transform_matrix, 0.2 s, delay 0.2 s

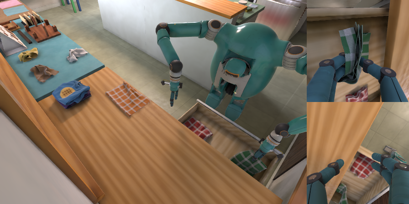R 457 -208 909, 16 13 -98, -89 -40 -20, 60, tips 0 -39 146, 12 38 147, -12 38 147. L 422 342 778, 38 -11 -92, 89 -24 40, 0, tips 0 7 143, 12 -10 145, -12 -10 146. Base. Camera 1128 205 1761, -51 -44 -74, -65 76 0
right matrix: 0.421 -0.892 0.163 0.457 -0.906 -0.405 0.125 -0.208 -0.046 -0.201 -0.979 0.909; gripper: 0.060; thumb: 0.000 -0.039 0.146; index: 0.012 0.038 0.147; middle: -0.012 0.038 0.147
left matrix: 0.262 0.886 0.382 0.422 0.965 -0.239 -0.108 0.342 -0.005 0.397 -0.918 0.778; gripper: 0.000; thumb: 0.000 0.007 0.143; index: 0.012 -0.010 0.145; middle: -0.012 -0.010 0.146
base: 0.000 0.000 0.000

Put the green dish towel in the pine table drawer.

right matrix: 0.421 -0.892 0.163 0.457 -0.906 -0.405 0.125 -0.208 -0.045 -0.201 -0.979 0.909
left matrix: 0.236 0.911 0.338 0.404 0.972 -0.219 -0.087 0.342 -0.005 0.349 -0.937 0.761; thumb: 0.000 -0.017 0.129; index: 0.012 0.010 0.136; middle: -0.012 0.011 0.135
